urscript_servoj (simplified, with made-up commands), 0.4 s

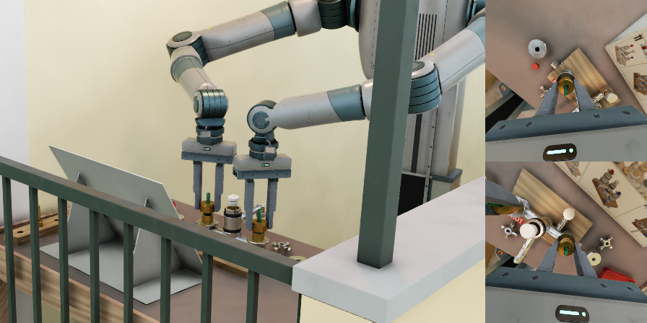R joints 58 55 -80 103 -112 78 -148, 547 -345 105, 0 0 -100, 29 -96 0, 38. L joints 71 -11 -100 62 -104 75 -58, 577 -182 100, 0 0 -100, 72 -70 1, 39. Torso joints 896. Base. Camera 2035 572 701, -84 -47 -26, -49 87 4
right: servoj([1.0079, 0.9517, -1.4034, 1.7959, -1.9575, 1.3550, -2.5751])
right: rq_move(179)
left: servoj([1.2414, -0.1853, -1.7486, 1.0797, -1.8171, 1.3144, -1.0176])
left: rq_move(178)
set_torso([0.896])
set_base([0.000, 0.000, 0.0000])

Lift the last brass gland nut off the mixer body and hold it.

right: servoj([1.0717, 0.9854, -1.3545, 1.8830, -1.8997, 1.4605, -2.3988])
right: rq_move(203)
left: servoj([1.3048, -0.1737, -1.7567, 1.1346, -1.7583, 1.3306, -1.5042])
left: rq_move(203)
set_base([0.000, 0.000, -0.0003])
